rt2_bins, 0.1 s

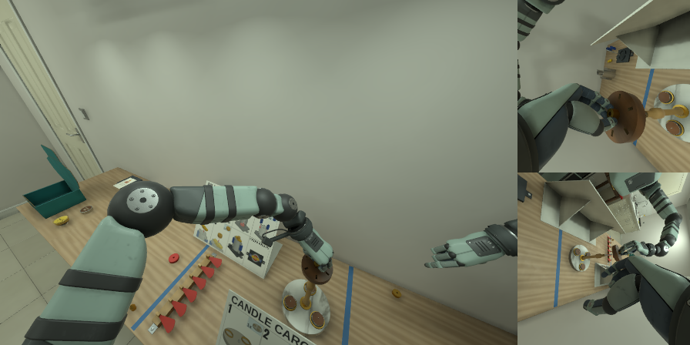R 442 -437 321, 35 11 -93, -28 96 1, 33, tips 13 7 104, 13 71 105, 5 36 62, -9 34 55. L 443 -139 282, 25 -28 -93, 71 70 -2, 7, tips 12 -26 104, 20 -49 106, 5 -42 105, -8 -36 47. Base. Camera 145 4 748, 85 7 -51, 8 -100 0

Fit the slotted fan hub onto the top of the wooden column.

0 128 128 128 128 128 128 148 128 128 128 128 128 128 128 128 128 128 128 128 129 128 127 132 134 128 255 128 128 128 128 128 128 128 128 128 128 128 128 128 128 128
